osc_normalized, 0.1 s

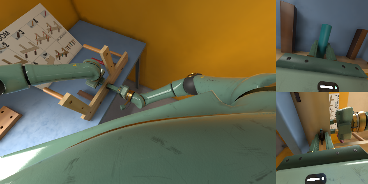R 421 74 56, 67 74 0, -7 7 100, 20. L 478 136 51, 28 11 -95, 73 -67 14, 26. Base. Camera 110 4 631, 37 -13 -92, -30 -95 2

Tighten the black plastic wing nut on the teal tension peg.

[0.000, 0.000, 0.000, 0.000, 0.000, 0.000, 0.01, 0.000, 0.000, 0.000, 0.000, 0.000, 0.000, 0.69, 0.000, 0.000, 0.000]
